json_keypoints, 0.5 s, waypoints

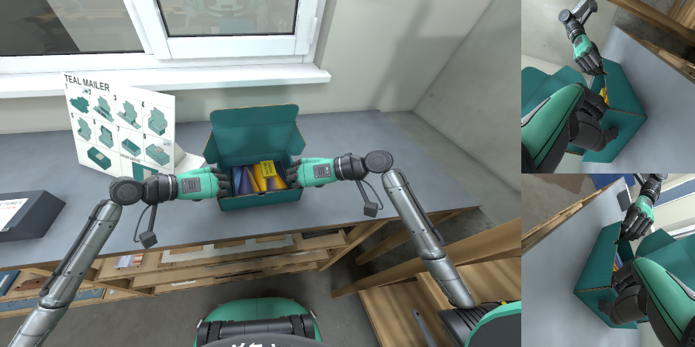R 465 -140 830, 46 19 -87, -11 98 15, 4, tips 15 34 124, 22 53 126, 3 55 126, -12 57 120, -27 55 109. L 444 90 836, 50 -24 -83, 2 96 -27, 5, tips 15 -34 124, 21 -54 123, 3 -53 125, -12 -56 121, -27 -55 109. Base. Head -4 40. Camera 154 -5 1256, 64 -5 -76, -6 -100 1
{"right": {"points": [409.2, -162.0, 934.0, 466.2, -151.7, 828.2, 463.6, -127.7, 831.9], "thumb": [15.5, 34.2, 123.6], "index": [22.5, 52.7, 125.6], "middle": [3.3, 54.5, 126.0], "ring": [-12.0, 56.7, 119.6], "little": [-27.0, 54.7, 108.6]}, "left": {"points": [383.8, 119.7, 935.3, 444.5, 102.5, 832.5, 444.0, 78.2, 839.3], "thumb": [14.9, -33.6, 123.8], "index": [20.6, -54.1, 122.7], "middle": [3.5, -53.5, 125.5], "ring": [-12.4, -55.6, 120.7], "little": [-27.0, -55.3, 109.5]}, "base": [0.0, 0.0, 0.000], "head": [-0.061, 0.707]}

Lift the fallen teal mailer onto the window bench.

{"right": {"points": [409.1, -161.4, 933.1, 466.4, -152.6, 827.1, 463.3, -124.3, 831.7], "thumb": [15.4, 31.5, 123.9], "index": [22.9, 55.4, 125.8], "middle": [3.3, 57.2, 126.0], "ring": [-12.2, 58.8, 119.8], "little": [-27.0, 57.7, 108.6]}, "left": {"points": [383.6, 117.0, 935.3, 444.4, 102.7, 831.8, 443.8, 74.3, 839.5], "thumb": [14.8, -30.9, 124.3], "index": [20.8, -56.6, 123.2], "middle": [3.4, -56.1, 125.9], "ring": [-12.6, -58.0, 121.0], "little": [-27.0, -58.5, 109.5]}, "base": [-0.2, 0.0, 0.000]}
